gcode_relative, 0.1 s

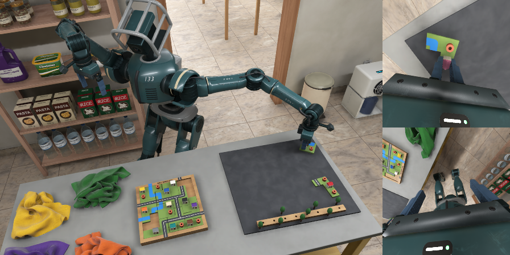R 350 -41 405, 0 0 -100, 0 -100 0, 110. L -124 759 41, 0 0 -100, 99 11 0, 17. Base. Camera 914 901 1090, -57 -45 -69, -56 83 -8

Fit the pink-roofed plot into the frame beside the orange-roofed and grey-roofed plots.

T2 G91 G1 X2.1 Y-1.2 Z13.6 A0.0 B0.0 C0.0 S0.2
